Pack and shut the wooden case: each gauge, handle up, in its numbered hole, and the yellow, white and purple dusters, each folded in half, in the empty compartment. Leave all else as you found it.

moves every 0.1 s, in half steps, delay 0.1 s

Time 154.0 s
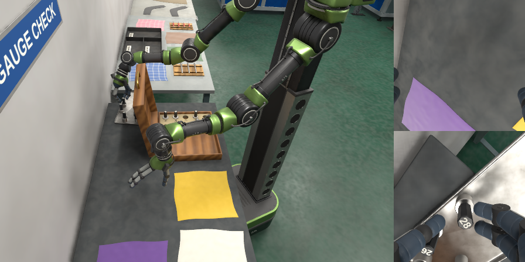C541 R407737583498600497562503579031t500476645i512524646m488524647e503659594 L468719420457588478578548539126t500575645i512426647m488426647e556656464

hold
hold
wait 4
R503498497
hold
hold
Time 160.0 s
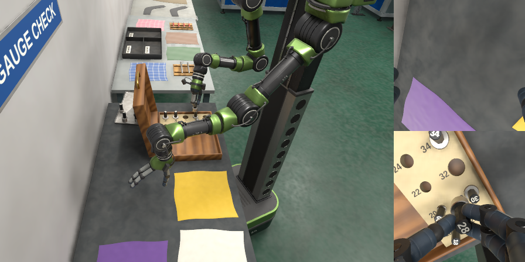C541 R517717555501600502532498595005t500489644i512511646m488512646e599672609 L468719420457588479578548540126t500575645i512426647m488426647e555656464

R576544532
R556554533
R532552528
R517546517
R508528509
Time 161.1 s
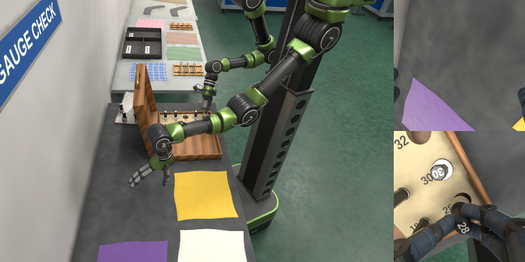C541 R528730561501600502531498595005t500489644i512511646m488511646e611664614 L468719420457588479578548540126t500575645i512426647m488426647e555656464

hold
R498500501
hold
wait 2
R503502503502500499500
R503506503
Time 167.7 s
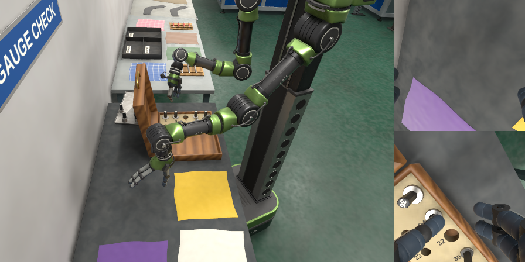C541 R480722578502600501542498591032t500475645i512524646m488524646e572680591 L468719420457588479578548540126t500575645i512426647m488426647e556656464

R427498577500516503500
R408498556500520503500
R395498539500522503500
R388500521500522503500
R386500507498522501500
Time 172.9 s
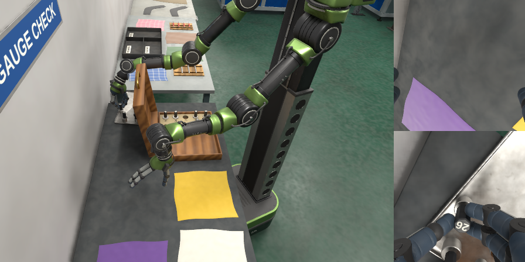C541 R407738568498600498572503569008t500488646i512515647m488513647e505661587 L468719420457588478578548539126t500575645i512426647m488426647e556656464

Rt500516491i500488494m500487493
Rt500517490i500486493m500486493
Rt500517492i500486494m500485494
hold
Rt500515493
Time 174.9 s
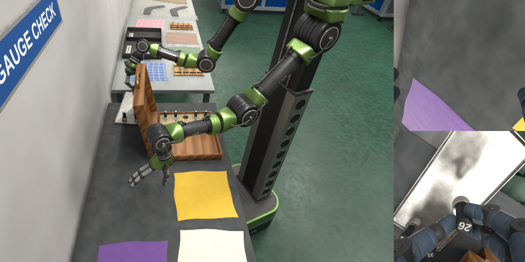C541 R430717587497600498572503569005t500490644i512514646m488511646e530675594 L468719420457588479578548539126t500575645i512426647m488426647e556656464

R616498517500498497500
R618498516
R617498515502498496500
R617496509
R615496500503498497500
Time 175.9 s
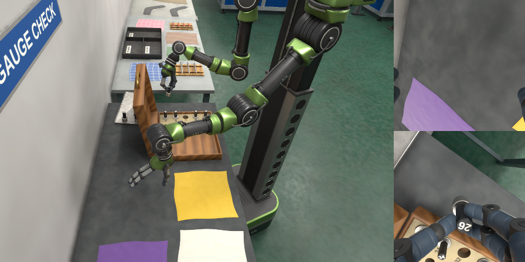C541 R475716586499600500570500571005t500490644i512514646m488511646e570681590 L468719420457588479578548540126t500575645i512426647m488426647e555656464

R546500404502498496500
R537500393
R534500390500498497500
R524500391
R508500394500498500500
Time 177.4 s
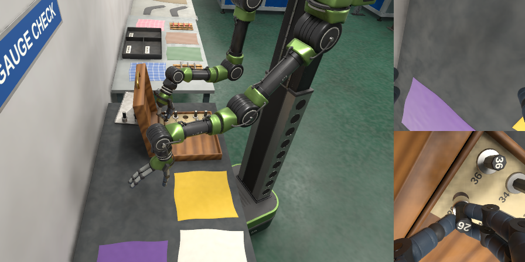C541 R474729537503600502569497573005t500490644i512513646m488511646e560681590 L468719420457588479578548540126t500575645i512426647m488426647e556656464

hold
hold
hold
hold
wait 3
R503500500
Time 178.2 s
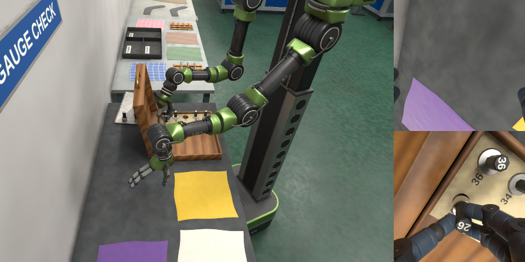C541 R474730537503600502569497573005t500490644i512513646m488511646e560681590 L468719420457588479578548540126t500575645i512426647m488426647e556656464

R503502500
hold
R501504502
R501506502
R501510502
R501510502
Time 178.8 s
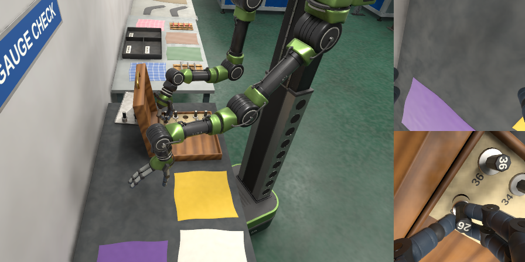C541 R474731537503600502568497573005t500490644i512513646m488511646e561681590 L468719420457588479578548540126t500575645i512426647m488426647e556656464

R503510500
R503510500
R503510500
R501510502
R501510502
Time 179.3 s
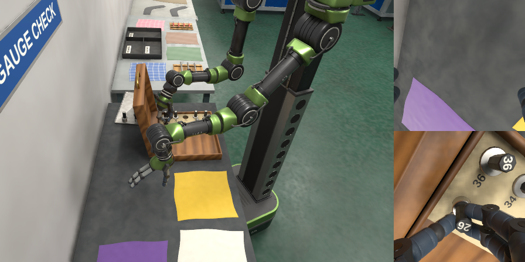C541 R474734537503600502568497573005t500490644i512513646m488511646e561681590 L468719420457588479578548540126t500575645i512426647m488426647e556656464

R501510502
R501510502
R501510502
hold
R503502500
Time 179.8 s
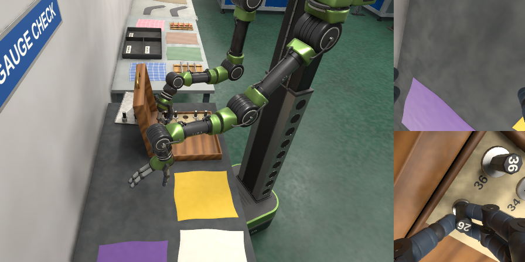C541 R474737537503600502569497573005t500490644i512513646m488511646e561681590 L468719420457588479578548540126t500575645i512426647m488426647e556656464

R503500500
hold
hold
Rt500507497i500492497m500492497
Rt500499500i500499500m500499500
Rt500498500i500501500m500502500
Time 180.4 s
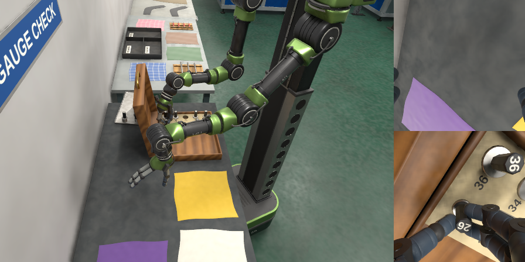C541 R474737537502600502569497573006t500489645i512514646m488511646e561681590 L468719420457588479578548540126t500575645i512426647m488426647e556656464

Rt500498500i500503500m500503500
Rt500497500i500504500m500504500
R501500502t500491500i500509500m500509500
Rt500489500i500512500m500510500
Ri500507500
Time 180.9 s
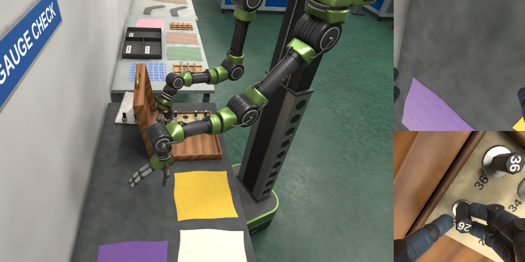C541 R474737537503600502568497573023t500480645i512522646m488519646e561681590 L468719420457588479578548540126t500575645i512426647m488426647e556656464

Ri500501500m500504500
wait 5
Rt500500501i500500501
hold
hold
hold
hold
R501480502
R503458503
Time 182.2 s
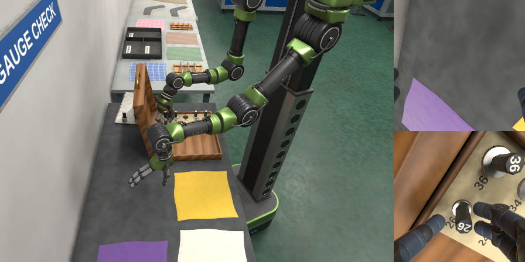C541 R474737537503600502568497573030t500476646i512523647m488523646e561681590 L468719420457588479578548540126t500575645i512426647m488426647e556656464

R512438516
R526432533
R545440557
R556456576
R549470592500498500500
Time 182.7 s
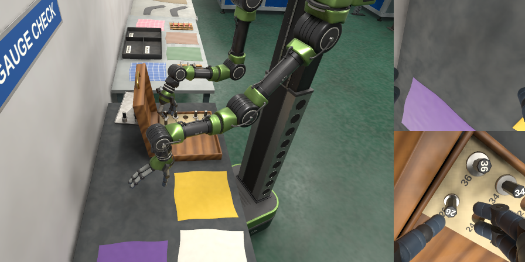C541 R478725543502600502569497573030t500476646i512523647m488523646e568681593 L468719420457588479578548540126t500575645i512426647m488426647e556656464

R533480601499494498500
R511490610499492498500
R494496614496490498500
R484498615496490498500
R480500616496490498500
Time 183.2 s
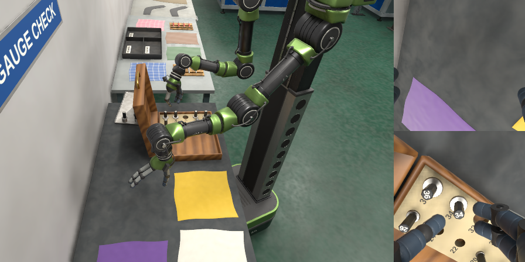C541 R482722566503600500565498576030t500476646i512523647m488523646e576680593 L468719420457588479578548540126t500575645i512426647m488426647e555656464

R472500610497488500500
R458500598497488500500
R436500575496486498500
R413500552496486498500
R394500534496484498500
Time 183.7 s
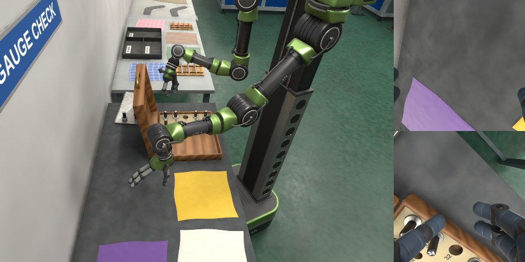C541 R473722586504600496558501582030t500476646i512523647m488523646e563681591 L468719420457588479578548540126t500575645i512426647m488426647e555656464

R388502524496484498500
R386504510496486498500
R387506495496490498500
R388506481497492500500
R388508473497494500500
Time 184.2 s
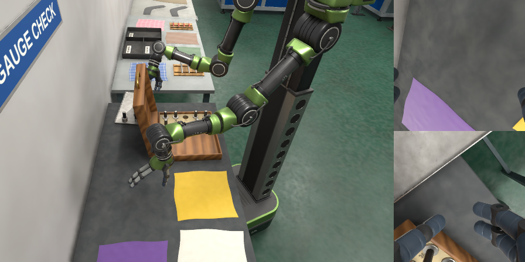C541 R449723589507600493549503587030t500476646i512523647m488523646e536677595 L468719420457588478578548539126t500575645i512426647m488426647e556656464

R394508468498494501500
R406508457498496501500
R435508438498496501500
R464510417
R488508407
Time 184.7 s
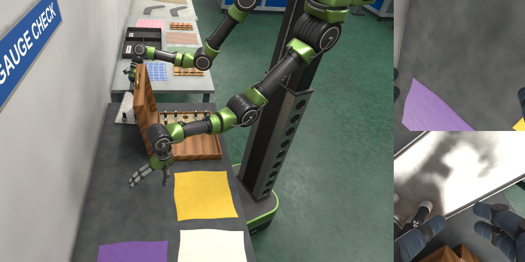C541 R428726580508599492546503589030t500476646i512523647m488523646e519670593 L468719420457588478579548539126t500575645i512426647m488426647e556656464

R500506409
R506504425
R506504444
R505502466
hold
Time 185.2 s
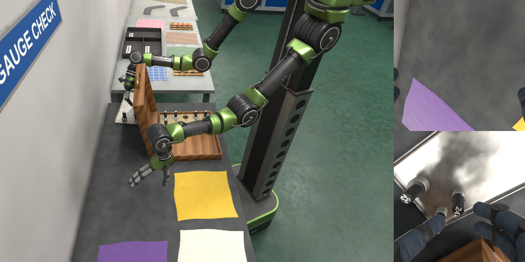C541 R428728563507599492546503589030t500476646i512523647m488523646e519670588 L468719420457588479578548540126t500575645i512426647m488426647e556656464

hold
hold
R504504502
R504514502
R504526502
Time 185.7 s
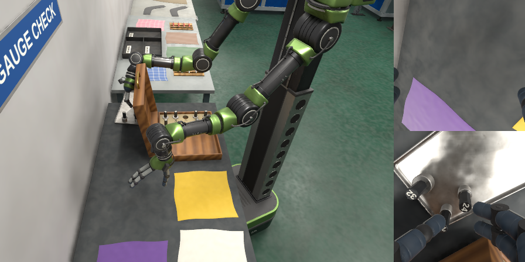C541 R428729562507599492546504589030t500476646i512523647m488523646e519670588 L468719420457588478578548539126t500575645i512426647m488426647e556656464

R503534500
R503538500500500503500
R503534500
R503528500
R504518502
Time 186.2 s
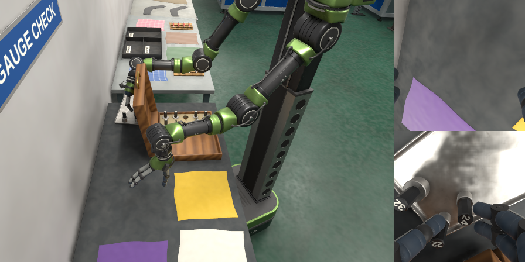C541 R428736562506599492546504589030t500476646i512523647m488523646e519670588 L468719420457588478578548539126t500575645i512426647m488426647e556656464

R503510500
hold
hold
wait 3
Rt500506500i500494500m500496500
hold
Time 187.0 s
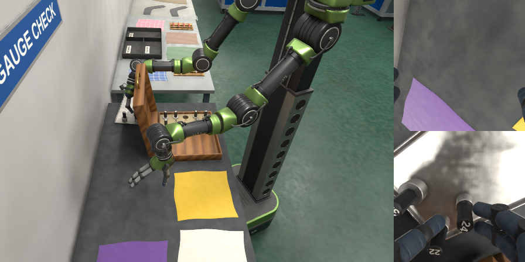C541 R428738562506600492546504589030t500476646i512523647m488523646e519670588 L468719420457588479578548539126t500575645i512426647m488426647e556656464

Rt500506500i500494500m500496501
Rt500506499i500494499m500495500
Rt500506500i500494500m500495500
Rt500505500i500494500m500494500
Rt500505500i500495500m500495500
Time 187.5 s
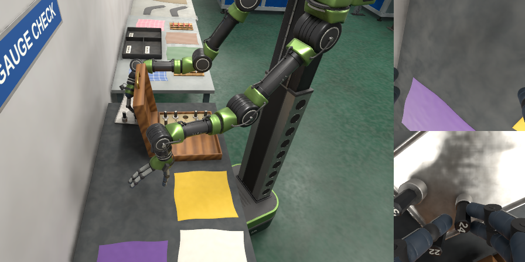C541 R428738562506600492546504589013t500486646i512514647m488516647e519670588 L468719420457588479578548539126t500575645i512426647m488426647e556656464

Rt500505500i500499500m500495500
Rt500500499m500494500
Rt500507497i500493497m500494498
Rt500513493i500487494m500490495
Rt500515493i500488495
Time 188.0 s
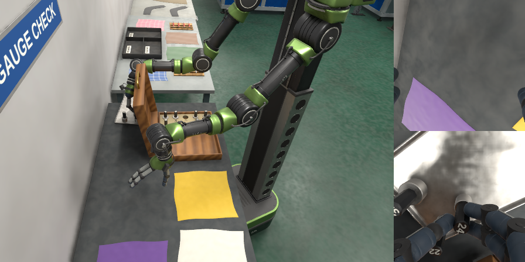C541 R428738562506600492546504589007t500488645i512512647m488512647e519670588 L468719420457588479578548539126t500575645i512426647m488426647e556656464

Rm500490495
Rt500512495
hold
hold
R503496500
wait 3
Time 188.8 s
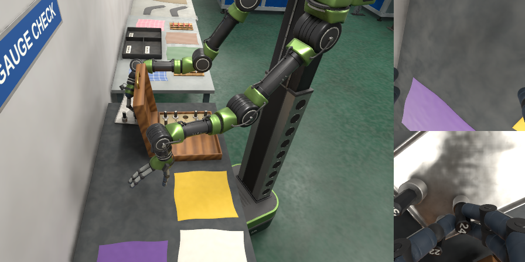C541 R428738562506600492546504589006t500489644i512511646m488512646e519670588 L468719420457588479578548539126t500575645i512426647m488426647e556656464

R503480503
R501460510
R498444534
R496440559
R493442583t500513495i500489496m500489495
R495446595t500515493i500487495m500487494
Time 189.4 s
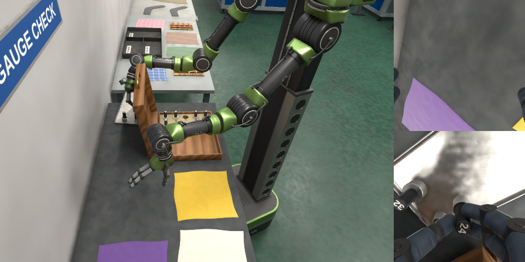C541 R428729569506600492546505589006t500489644i512511646m488512646e519670591 L468719420457588479578548540126t500575645i512426647m488426647e556656464

R507452593t500516493i500486495m500486494
R527458580t500517492i500485494m500485494
R560466559502498499500
R588474540502496499500
R606480527502494499500
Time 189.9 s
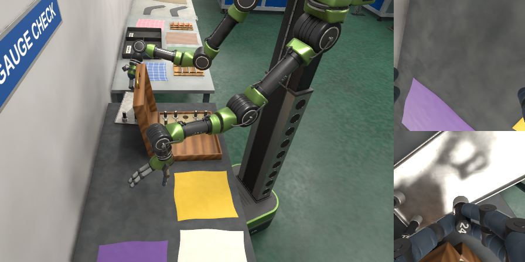C541 R432720586506600492545504589005t500489645i512511646m488512646e525673596 L468719420457588478579548539126t500575645i512426647m488426647e556656464

R615482522502494499500
R616484517503494497500
R617486512
R616490502503494497500
R614494490503492497500
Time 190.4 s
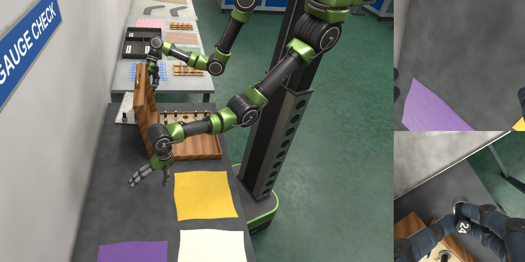C541 R456717590506600494542503591005t500489645i512511646m488512646e546679594 L468719420457588479578548539126t500575645i512426647m488426647e556656464

R612496479503492497500
R604498467503492497500
R587498445503492497500
R565498422
R547498402502494499500
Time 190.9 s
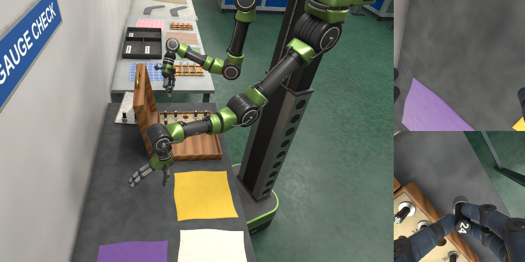C541 R478716583508600497536500593005t500489645i512511646m488512646e565681591 L468719420457588478578548540126t500575645i512426647m488426647e555656464

R538500395502494499500
R536500389502492499500
R533500389500494497500
R529502387500496497500
R521506388
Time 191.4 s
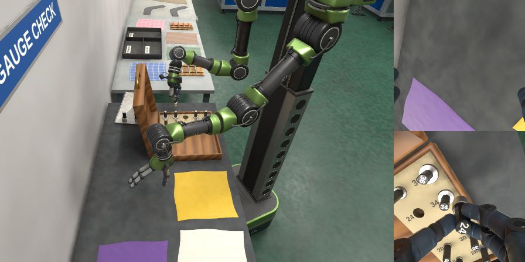C541 R486717560509600499532498595005t500489644i512511646m488512646e569681592 L468719420457588478578548540126t500575645i512426647m488426647e555656464

R514514392498498501500
R509522401
R505540429
R503554458
R501556483
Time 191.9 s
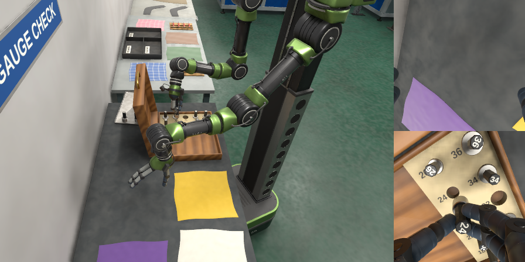C541 R488722540509600500531498595005t500489644i512511646m488512646e566681593 L468719420457588479578548540126t500575645i512426647m488426647e555656464

R503546495
R503528500
R501514502500500500500
Rm500485493
hold
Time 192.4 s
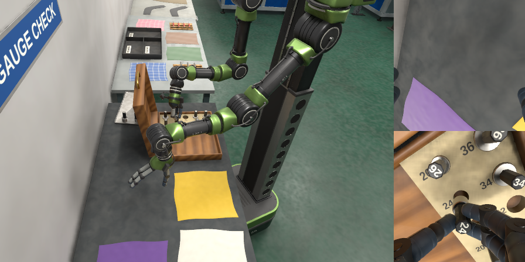C541 R488730539509600499531498595005t500489644i512511646m488512646e567681593 L468719420457588479578548540126t500575645i512426647m488426647e556656464

hold
hold
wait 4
R501504502501500502500
R500510503504500502500
hold
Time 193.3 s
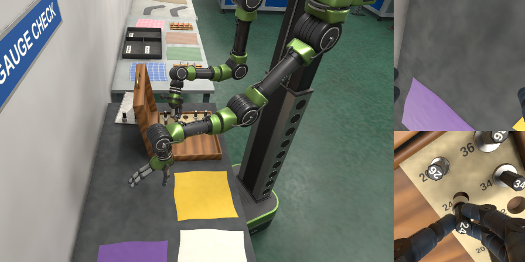C541 R488730539509600500531498595005t500489644i512511646m488512646e567681593 L468719420457588479578548540126t500575645i512426647m488426647e556656464

R500504503503500503500
hold
hold
hold
R503498500
hold
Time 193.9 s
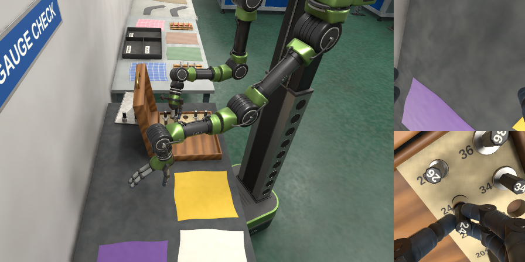C541 R488731539508600501531496595005t500489645i512511646m488512646e567681593 L468719420457588479578548540126t500575645i512426647m488426647e556656464

R502498499t500516493m500484493
R502500499
hold
R503502500
R503504500
R503506500
R501508502
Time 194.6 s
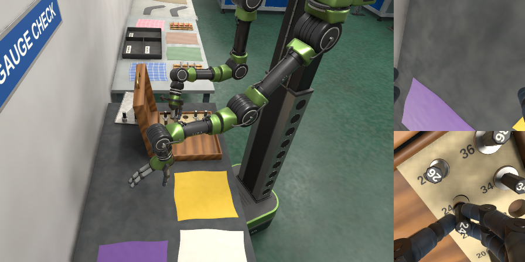C541 R488732539508600501531496595005t500489645i512511646m488512646e567681593 L468719420457588479578548540126t500575645i512426647m488426647e556656464

R501508502
R501508502
R503506500
R503506500
R503506500
